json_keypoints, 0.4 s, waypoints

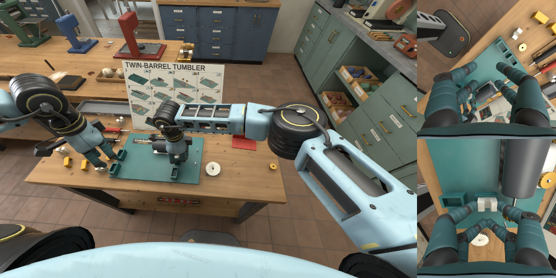R 410 136 60, 2 -2 -100, 100 0 2, 26, tips 19 -20 130, 19 23 131, -19 5 131, -19 -5 131. L 329 339 176, 0 0 -100, 67 74 0, 31, tips 18 24 131, 19 -24 132, -19 -23 131, -19 23 131. Base. Camera 126 9 580, 58 4 -81, 8 -100 0
{"right": {"points": [407.5, 138.6, 180.2, 386.6, 136.5, 59.8, 432.9, 136.3, 60.7], "thumb": [18.7, -19.7, 130.2], "index": [18.6, 22.9, 130.7], "middle": [-18.6, 5.2, 130.8], "ring": [-18.6, -5.3, 130.8]}, "left": {"points": [329.0, 338.6, 296.0, 346.7, 357.6, 176.0, 312.3, 319.9, 175.9], "thumb": [18.3, 23.6, 131.5], "index": [18.6, -23.6, 131.5], "middle": [-18.6, -23.2, 130.7], "ring": [-18.6, 23.1, 131.3]}, "base": [0.0, 0.0, 0.000]}

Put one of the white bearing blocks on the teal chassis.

{"right": {"points": [407.4, 138.7, 176.5, 394.2, 136.4, 56.2, 425.9, 136.3, 56.9], "thumb": [19.2, -16.7, 129.7], "index": [18.6, 17.8, 129.1], "middle": [-18.6, -0.3, 128.8], "ring": [-18.6, -0.8, 128.8]}, "left": {"points": [329.1, 337.9, 296.2, 346.8, 356.7, 176.2, 312.5, 319.2, 176.1], "ring": [-18.6, 22.7, 130.9]}, "base": [0.0, 0.1, 0.000]}
